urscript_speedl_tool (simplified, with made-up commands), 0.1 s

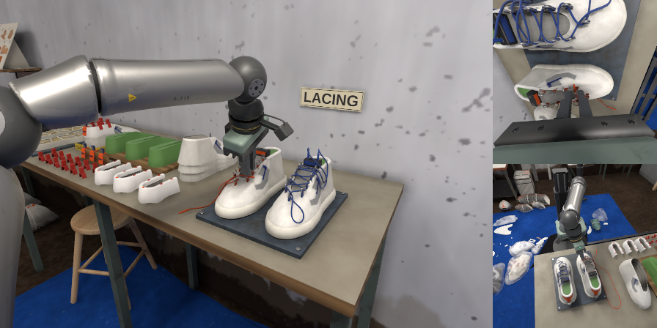R 3 252 632, 2 91 41, -52 36 -78, 12. Base. Camera 374, 0 36 93, 100 0 0

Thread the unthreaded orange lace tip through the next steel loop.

speedl(in_tool([0.019, 0.001, 0.008, 0.01, -0.12, 0.05]), a=5)
rq_move(226)
set_base([0.000, 0.000, 0.00])
